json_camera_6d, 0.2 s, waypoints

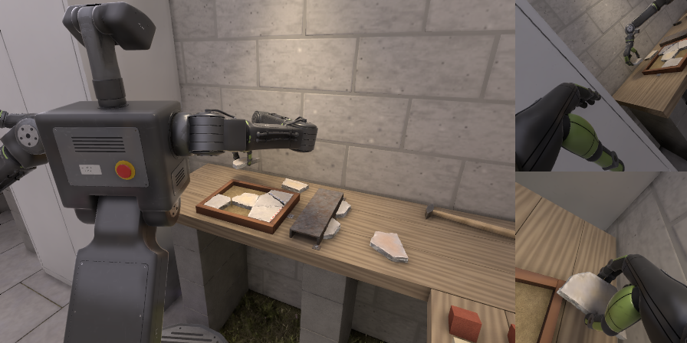R -63 -47 1321, 3 92 40, -71 -26 65, 54, tips 15 12 124, 24 81 125, 7 82 125, -10 42 56, -22 42 52. L -750 -114 1090, 43 70 57, -75 63 -20, 96, tips 15 12 123, 21 -106 124, 4 -106 125, -13 -107 122, -28 -104 102. Base. Camera 603, -2 -91 -41
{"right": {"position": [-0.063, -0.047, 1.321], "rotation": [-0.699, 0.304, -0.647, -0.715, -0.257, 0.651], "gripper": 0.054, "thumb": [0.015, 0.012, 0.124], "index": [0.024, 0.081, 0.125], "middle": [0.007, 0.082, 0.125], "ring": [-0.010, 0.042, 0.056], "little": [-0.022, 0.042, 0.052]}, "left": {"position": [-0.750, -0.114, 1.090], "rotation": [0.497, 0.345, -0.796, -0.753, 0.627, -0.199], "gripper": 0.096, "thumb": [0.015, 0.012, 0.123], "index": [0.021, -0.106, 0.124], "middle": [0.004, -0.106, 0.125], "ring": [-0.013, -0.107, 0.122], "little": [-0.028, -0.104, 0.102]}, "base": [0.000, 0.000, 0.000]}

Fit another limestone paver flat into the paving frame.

{"right": {"position": [-0.061, -0.042, 1.308], "rotation": [-0.490, 0.363, -0.793, -0.871, -0.165, 0.463], "gripper": 0.040, "thumb": [0.018, 0.053, 0.113], "index": [0.022, 0.060, 0.122], "middle": [0.006, 0.060, 0.119], "ring": [-0.010, 0.042, 0.056], "little": [-0.021, 0.041, 0.052]}, "left": {"position": [-0.750, -0.114, 1.090], "rotation": [0.497, 0.344, -0.796, -0.753, 0.627, -0.199], "gripper": 0.096, "thumb": [0.015, 0.012, 0.123], "index": [0.021, -0.106, 0.124], "middle": [0.004, -0.106, 0.125], "ring": [-0.013, -0.107, 0.122], "little": [-0.028, -0.104, 0.102]}, "base": [0.000, 0.000, 0.000]}
